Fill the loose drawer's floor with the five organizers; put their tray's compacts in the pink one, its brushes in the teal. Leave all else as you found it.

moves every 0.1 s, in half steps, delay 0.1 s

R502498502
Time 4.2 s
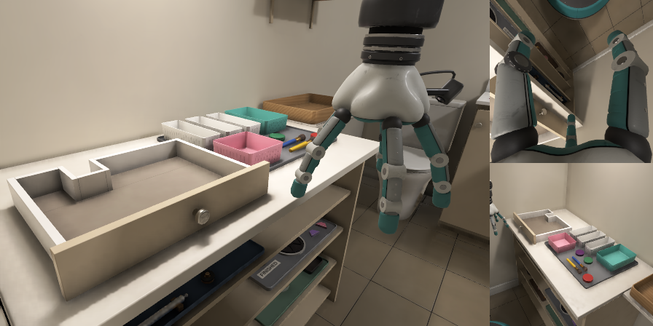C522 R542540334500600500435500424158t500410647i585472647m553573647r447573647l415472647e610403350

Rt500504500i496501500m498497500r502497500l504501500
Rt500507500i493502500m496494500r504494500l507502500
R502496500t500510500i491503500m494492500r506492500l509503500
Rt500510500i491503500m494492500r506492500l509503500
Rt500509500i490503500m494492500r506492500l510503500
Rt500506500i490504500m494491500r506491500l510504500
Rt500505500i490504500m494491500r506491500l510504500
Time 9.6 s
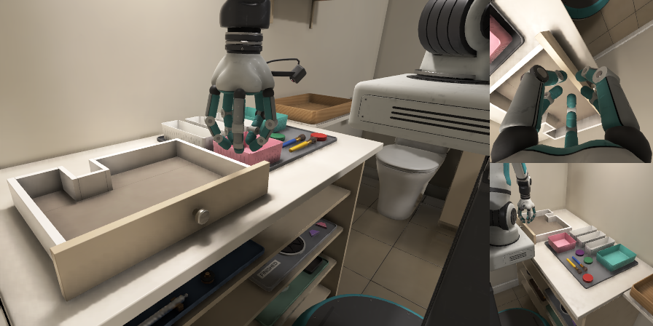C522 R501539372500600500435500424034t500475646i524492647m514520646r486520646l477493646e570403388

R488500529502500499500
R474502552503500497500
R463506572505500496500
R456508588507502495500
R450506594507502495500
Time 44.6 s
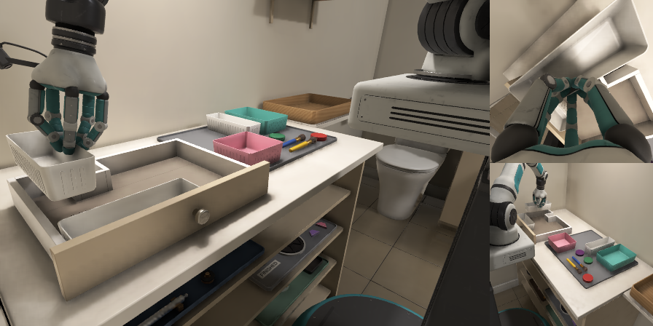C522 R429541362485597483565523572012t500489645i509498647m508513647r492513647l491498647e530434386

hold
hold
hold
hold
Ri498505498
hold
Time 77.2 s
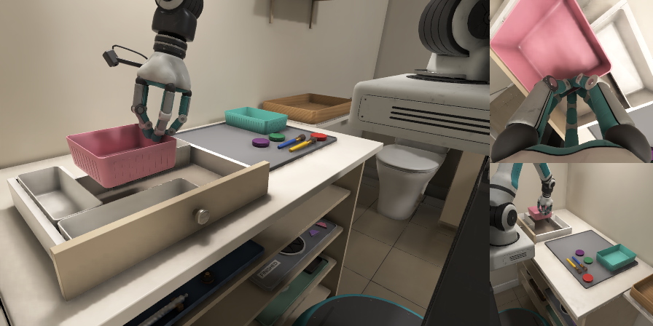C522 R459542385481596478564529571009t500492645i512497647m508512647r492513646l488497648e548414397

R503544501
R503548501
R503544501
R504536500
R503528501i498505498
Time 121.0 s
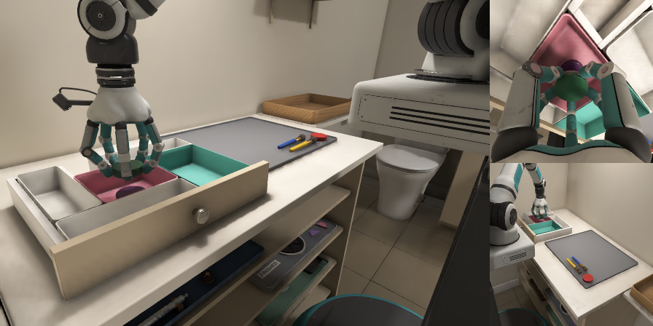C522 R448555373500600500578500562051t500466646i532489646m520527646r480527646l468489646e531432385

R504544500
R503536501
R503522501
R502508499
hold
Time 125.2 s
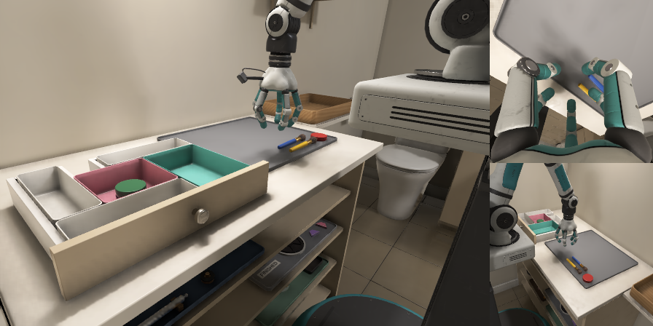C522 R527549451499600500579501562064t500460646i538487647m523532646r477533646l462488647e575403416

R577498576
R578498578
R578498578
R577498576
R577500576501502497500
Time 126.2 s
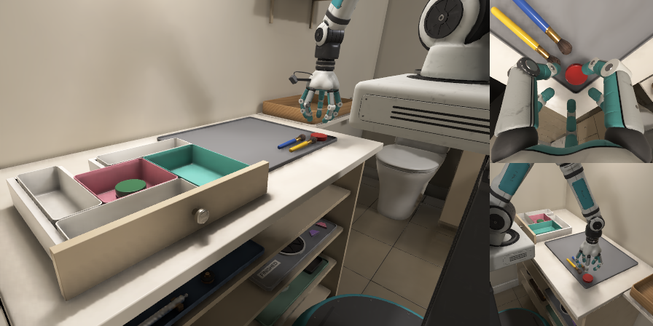C522 R567554490500600499579500561064t500460646i538487647m523532646r477533646l462488647e587408436

R508534508
R503514501
hold
hold
hold
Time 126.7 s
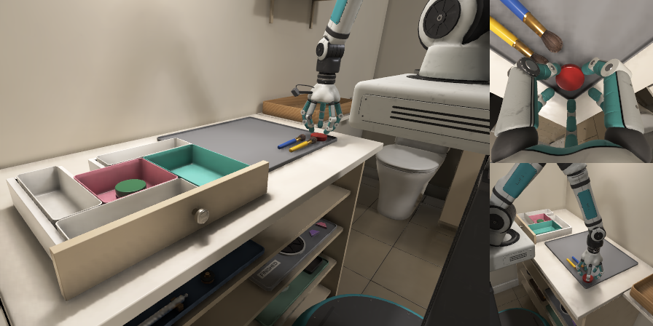C522 R569563493500600500579500561064t500460646i538487647m523532646r477533646l462488647e586413444

hold
R501500497
R500500496
hold
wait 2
R500508500
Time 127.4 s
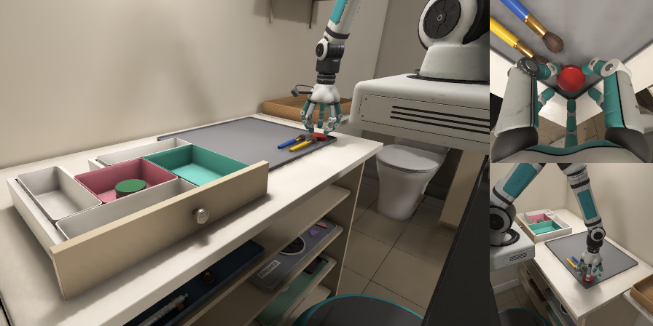C522 R569563492501600500579500561064t500460646i538487647m523532646r477533646l462488647e586412444

R500518500501500502500
R502524499
R503524501t500501500i498501500m499499500r501499500l502501500
R502522499t500504500i495502500m497496500r503496500l505502500
R502518499t500508500m495493500r505493500
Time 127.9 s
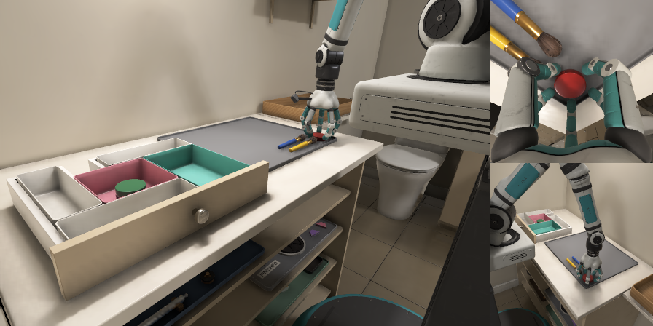C522 R569569493500600500579500561063t500460646i538488647m523532646r477532646l463488647e585415447

R502510499t500504500i495502500m497496500r503496500l505501500
Rt500504500i495501500m497496500r503496500l505501500
R499504498t500499500i495501500m500500499r500499500l505502500
R499506498t500501499i497501499m498498499r502497499l503501499
Rt500506498i492502497m495492497r505492497l509503497
Rt500510496i486504494m491488494r509487494l514505494
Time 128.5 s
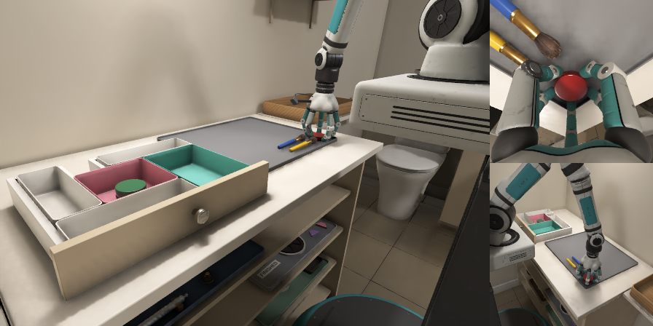C522 R569570493500600500579500561054t500465646i533490647m520528646r479529647l466489647e584417449

Rt500511497i485505494m490487494r510486494l516505494
hold
R500502500t500510497
R500492500
R502478499
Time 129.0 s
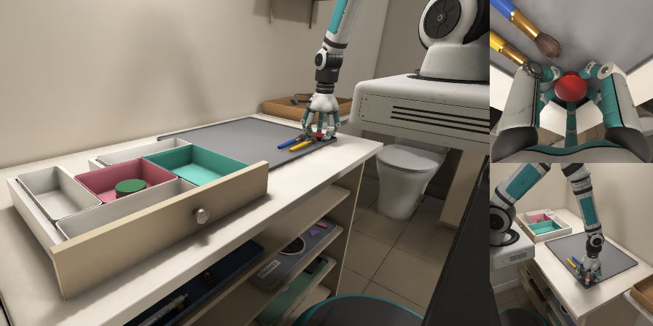C522 R569570493500600500579500561051t500466646i531490646m519527646r480528646l467489646e584417449

R501454497
R500434496
R493426488
R483428481
R470444469
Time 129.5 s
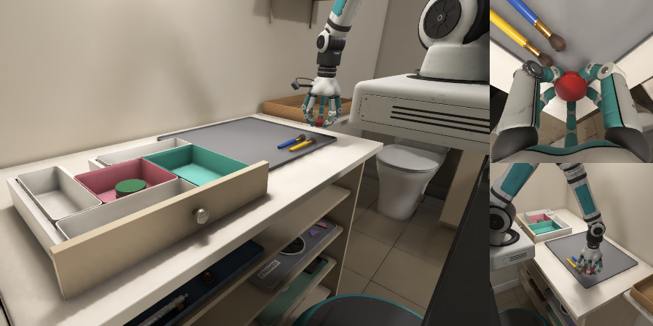C522 R568556491500600501579500561051t500466646i531490646m519527646r480527646l467489646e587409439

R462466460
R468484464
R479494476
R491498489
hold
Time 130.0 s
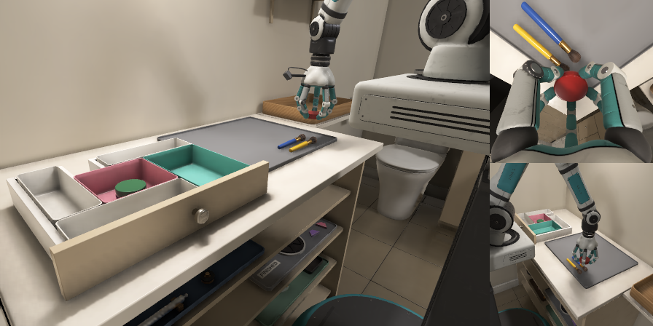C522 R560549483500600501579500561051t500466646i531490646m519527646r480527646l467489646e586404429

hold
hold
hold
R492498490t500510496m492487495l514506495
R480498478
R462500460
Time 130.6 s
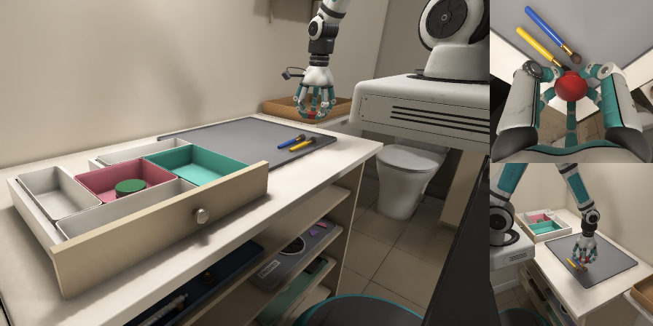C522 R558549482500600500579500561051t500466646i531490646m519527646r480528646l467489646e586404428

R446500442
R434498430498498501500
R426498427
R425498425
R425498423
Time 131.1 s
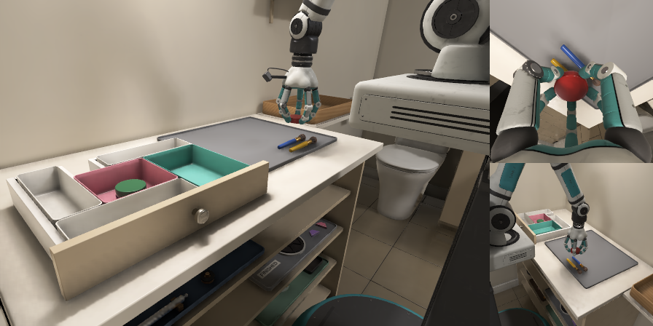C522 R541549465500600500579500562051t500467646i531490646m520527646r480528646l467490646e580403422

R425498423m490487494l514504495
R425498423
R425500425
R425500425
R425498423
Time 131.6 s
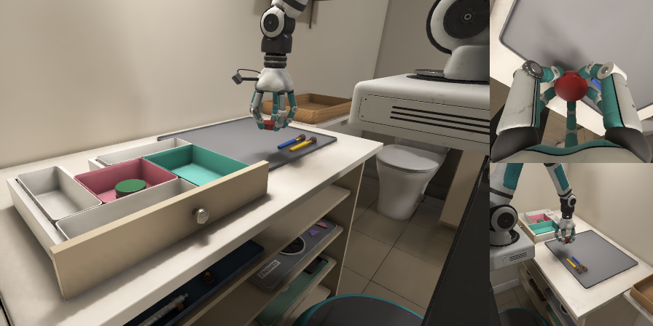C522 R520549444500600500579500562051t500466646i531490646m519527646r480528646l467489646e572404414

R427498422
R425498425499500503500
R425498425
R425498425
R425498425
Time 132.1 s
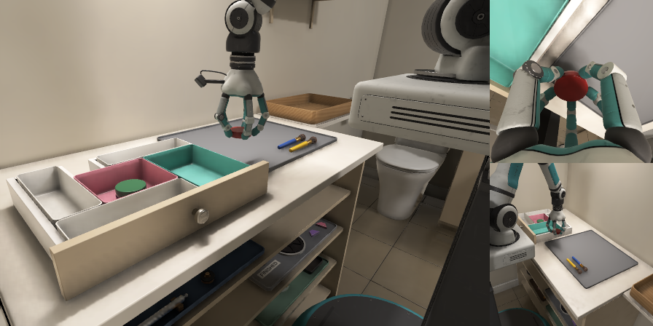C522 R498549422500600500579500562051t500466646i531490646m519527646r480528646l467489646e562407407

R425498425
R425498425t500511496i487506495
R425498425
R425498425
R427496424
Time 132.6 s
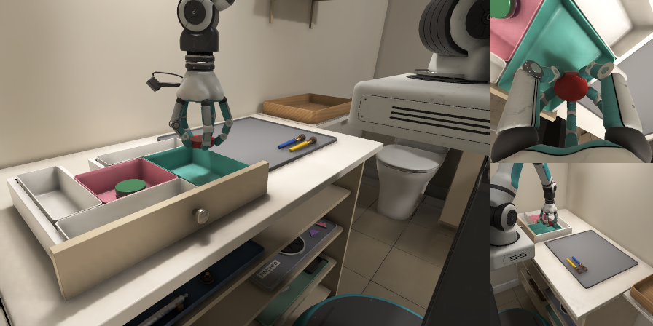C522 R479549404500600500579500562051t500467646i531490646m519527646r480528646l467489646e550413399

R427496424
R425498425
R426500427
R433504433498498501500
R443510441
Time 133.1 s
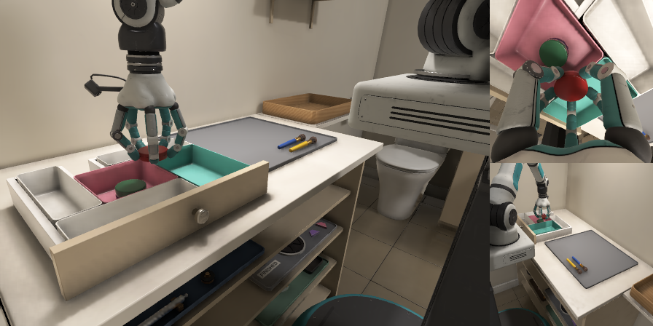C522 R456549381500600500579500562051t500467646i531490646m519527646r480528646l467489646e538423390

R464516461
R483518481
R495510493
hold
R504498500
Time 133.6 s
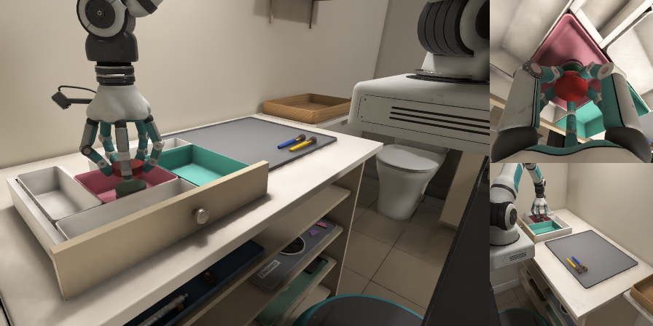C522 R448554373500600500578500562051t500467646i531490646m519527646r480528646l467489646e532432385

hold
R503498501
R503504501501502502500
R504514500
R504522500i487504495m491486493r509488494l514506494
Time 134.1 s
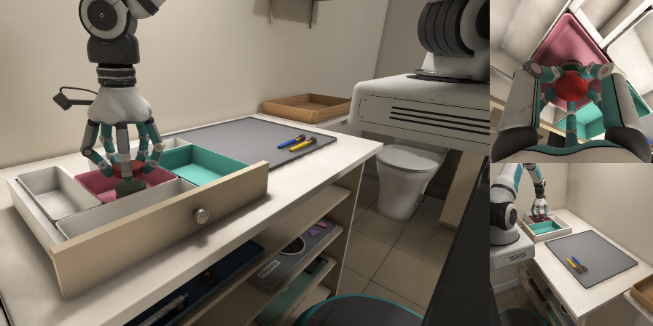C522 R449555373499600500579501562051t500467646i531490646m519527646r480528646l467489646e532432385

R503526501
R503522501
R503514501
R504506500
hold
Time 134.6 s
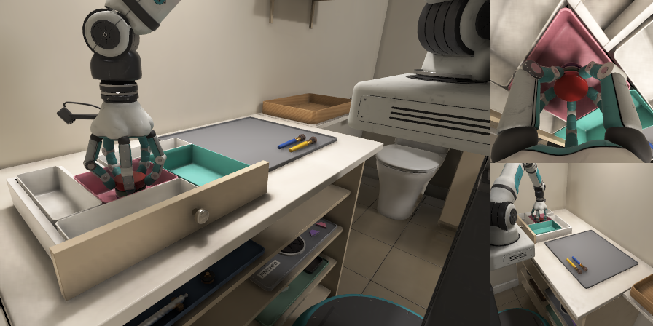C522 R449561373499600500579501562051t500467646i531490646m520526646r481528646l467490646e530435385

hold
hold
Ri487506495m490487493r508488495l514504495
hold
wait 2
Rt500506498i494503498m495493497r505494498l507503498
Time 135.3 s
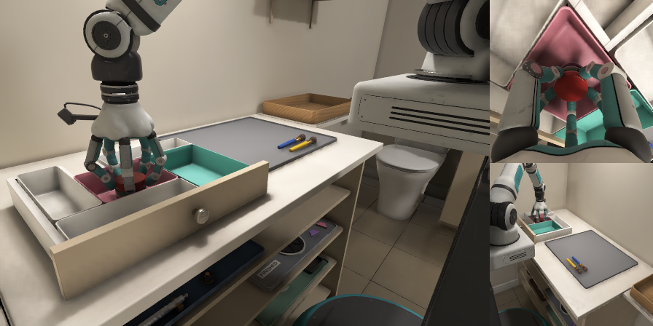C522 R449561373499600500579501562052t500466646i532490646m519527646r480528646l467489646e529435385

Rt500499500i499500500m500499500r501500500l501500500
Ri501500500m501500500r500501500l499500500
Rm500501500
R503498501t500499500i501500500m500501500r499500500l499500500
Rm500501500r499501500
Rt500498500i502499500m501501500l499499500
Ri501500500
Rt500500499
Rt500500499i501499500m501501500
Rt500499500
Rt500499501m501501500r499501500l499500500
Ri501500500
Ri501500500
hold
R504490500
R504478500
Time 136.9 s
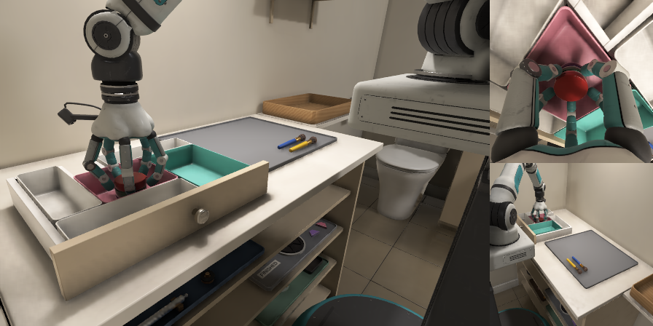C522 R449561373499600500579501562060t500462647i536489647m522530647r478531647l464488647e530435385

R507458506500502500500
R515438515500506500500
R534444536500514500500i499500500r500499500l501501500
R558468560500526500500t500504499i494502498m497495498r503495498l505502498
R572490578501532497500t500501500i498500500m499499500r501499500l501501500
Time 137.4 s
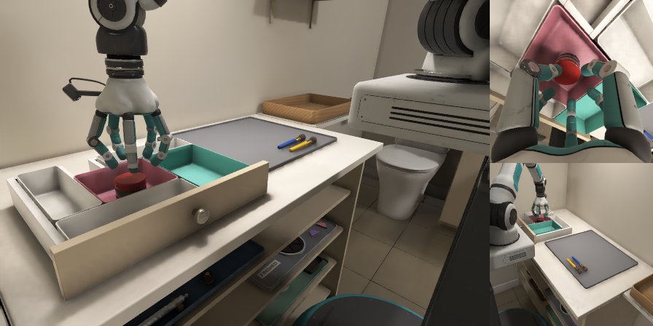C522 R452550377499600500582501557060t500462647i536488647m522530647r478531647l464488647e536427387

R576498583501532497500t500502499i497501499m498498499r502498499l502501499
R575498581500532500500t500505498i493502498m496494498r505494498l507502498
R575498581500532500500t500500501i500500501m500500501r500500501l500500501
R577498581502532499500t500503500i496501499m497496499r503496499l504501499
R575498581502532499500t500498501i504499501m502503501r498503501l497499501
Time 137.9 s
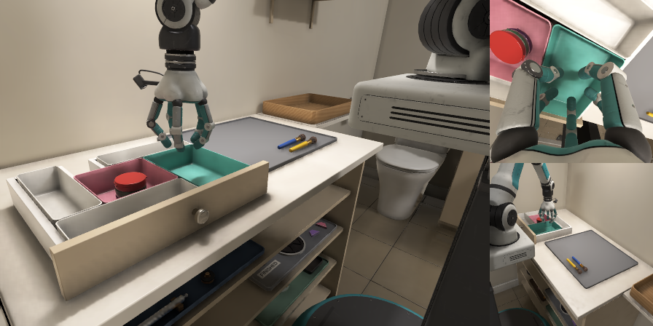C522 R472549400499600500596501530048t500467645i529490645m519525645r481526645l470490645e547416397

R574498580500532500500m501502501l498499501
R575498581499532498500m502503501r498503501
R575498581501532497500
R575498581502532499500
R575498581502532499500
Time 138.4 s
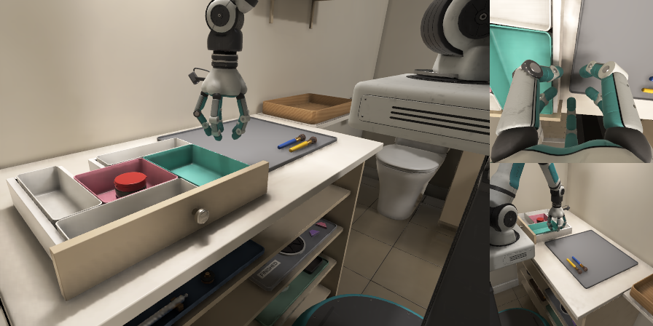C522 R492549422500600500600500499053t500465646i533489646m520528646r480528646l467489647e558409406

R575498581500532500500
R574498580500530500500
R575498581502530499500
R575498581501532497500
R575498581501532497500
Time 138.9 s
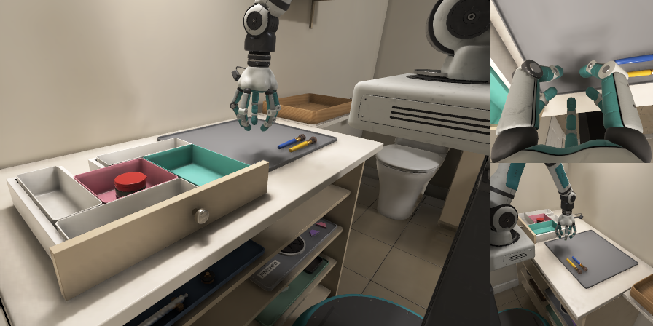C522 R513549445499600500595500469054t500465646i533489646m521528646r480528646l467489647e568405414

R575500581502532499500
R575498581502532499500
R574504580502532499500
R571514577502530499500
R558534567500524500500
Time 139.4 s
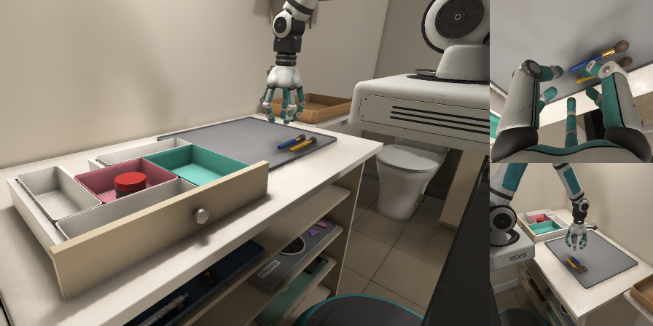C522 R531549465500600500583500444054t500465646i533489646m521528646r480528646l467489647e576405423

R542556550500514500500
R528560530501506497500
R512544514
R506524504
R504508498
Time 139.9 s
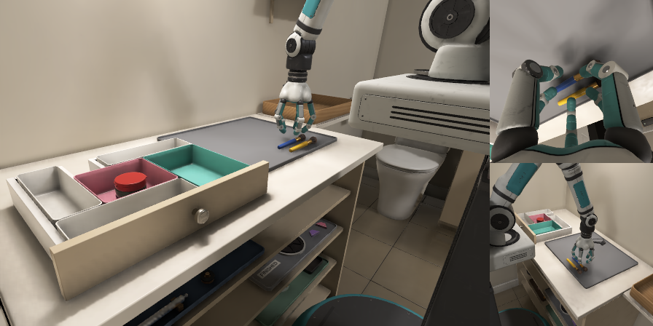C522 R543562479501600499573499431054t500465646i533489646m521528646r480528646l467489647e573412436

hold
hold
hold
hold
R499500498
hold
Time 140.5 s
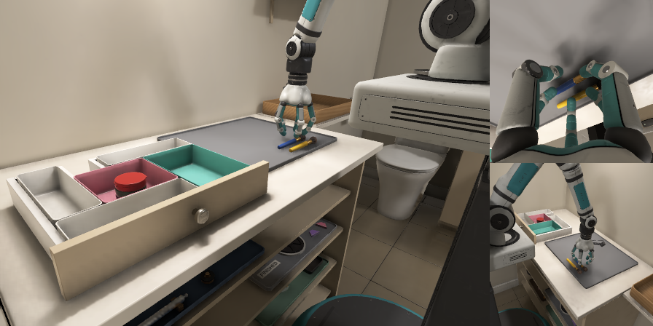C522 R543563478501600500573499431054t500465646i533489646m521528646r480528646l467489647e573412437

hold
hold
R504508498501500502500
R504518498
R502524499
R502526499t500501500i499500500m499499500r501499500l502501500
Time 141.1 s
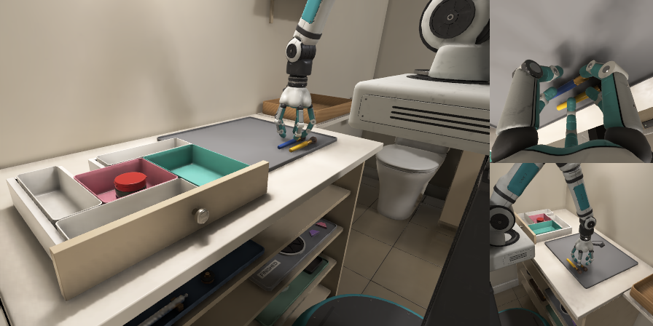C522 R543565478500600500573500431054t500465646i533489646m521528646r480528646l467489647e572413438

R501522497t500504500i496501500m497496500r503496500l505502500
R502518499t500508500i493502500m495493500r505493500l508503500
R502510499t500510500i490503500m494491500r506492500l510503500
R502506499t500511500i490503500m493491500r507491500l512503500
R504508500t500505500i495502500m497496500r503496500l507502499
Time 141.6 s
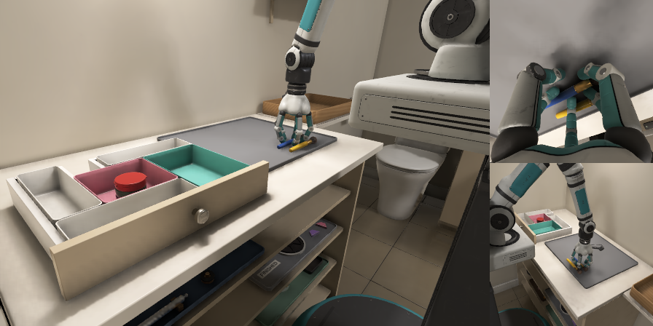C522 R543570478500600500573500431040t500472646i527491646m517523647r484523647l471491647e570416441

R506510500t500501499i497502498m497496498r502496498l507502497
Rt500503497i493503495m495493494r505492494l512504494
Rt500506496i488505493m492489492r508488492l517505492
Rl515506493
R503506503t500505498m493490495r507489494l514506494
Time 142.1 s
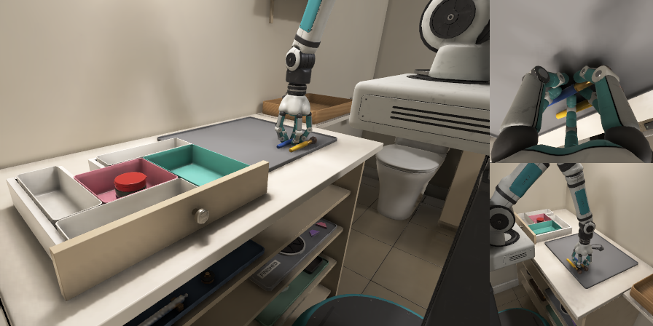C522 R543571478499600500573500431026t500481644i520491644m512518644r488518645l477491645e569417441

Rl507507496
Rt500501500
R501504502
hold
hold
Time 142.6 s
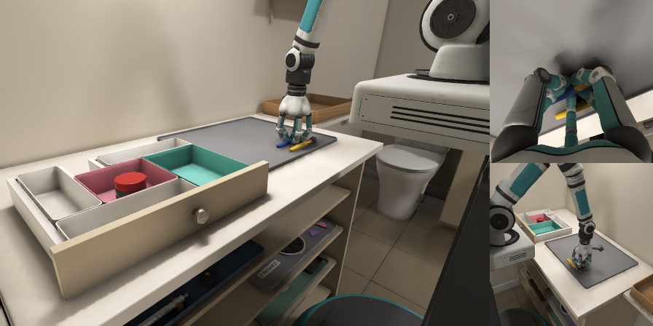C522 R543571478500600499573499431021t500484642i514490642m511516644r487517644l487490642e569417442

hold
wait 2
R501492502
R501478502
R502454499501500502500
R503432497501498502500
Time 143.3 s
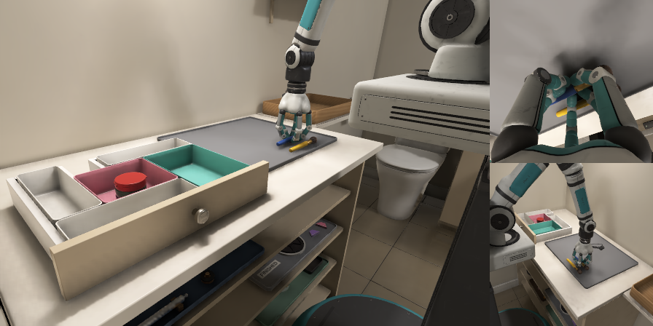C522 R543569478500600500573500431021t500484642i514490642m511516644r489517644l487490642e570416440

R495424489501494502500
R485426480500490500500
R475444465500482500500
R468464455500476500500
R473482461500478500500
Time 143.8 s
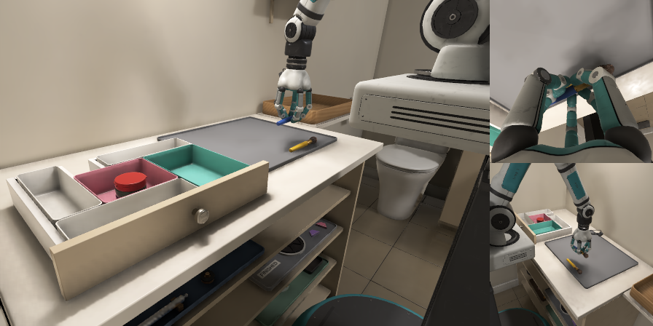C522 R539550472499600501580501440021t500484642i514490642m511516644r489517644l487490642e577406427

R483494475500486500500
R493500488498494501500
hold
hold
R504498500500500500500
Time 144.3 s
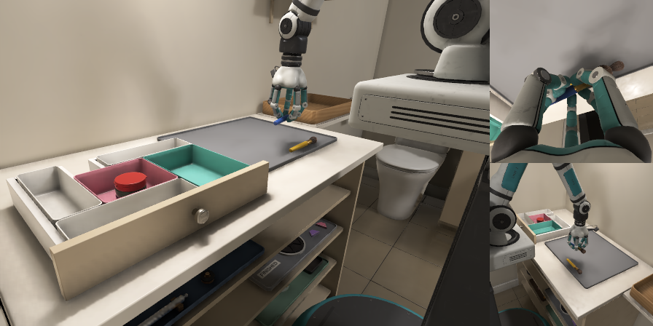C522 R535549468499600500585501447021t500484642i514490642m511516644r489517644l487490642e577404423

hold
R502498499
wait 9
R496498491500494500500
R487498479499488498500
R472498460498478496500
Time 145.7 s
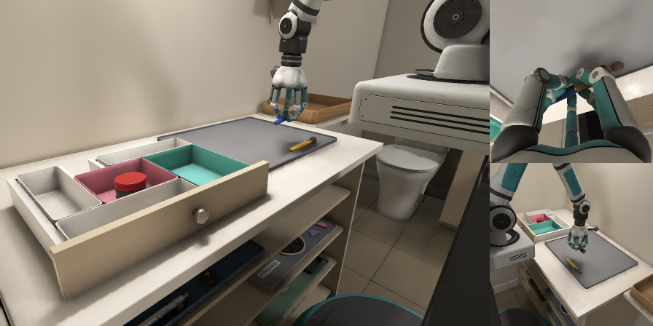C522 R535549467499600500586501449021t500484642i514490642m511516644r489517644l487490642e577404422

R457498444498468496500
R447500431498458494500
R444500422498454494500
R442498418498454494500
R440496419498454494500
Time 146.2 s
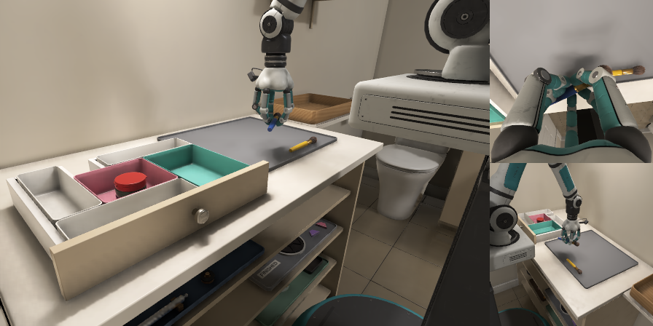C522 R522549451505600500598495479021t500484642i514490642m511516644r489517644l487490642e570405417

R441498421500454494500
R441500421500454494500
R441498421500452494500
R443498420500454494500
R442498418500454496500
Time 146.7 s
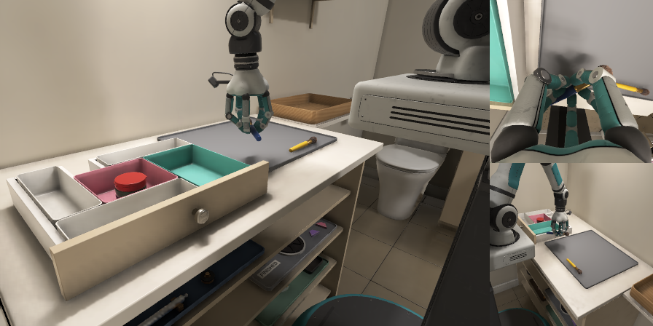C522 R505549429511599503596488524021t500484642i514490642m511516644r489517644l487490642e560408408

R440498419502454495500
R441498421502454495500
R444500422502454495500
R450504428503460497500
R458510440504468498500
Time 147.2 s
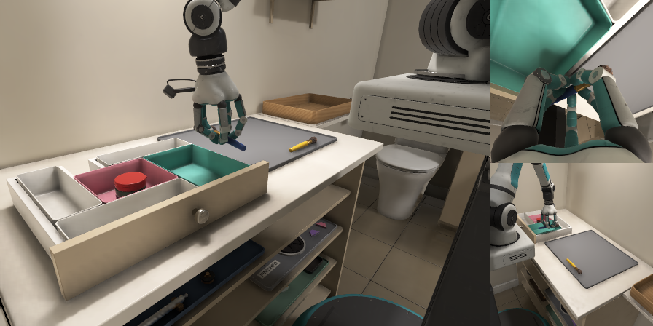C522 R490549408514598511579482559021t500484642i514490642m511516644r489517644l487490642e550413397

R474516463502482499500
R488518481498494501500
R498510494
hold
R503498501500500500500
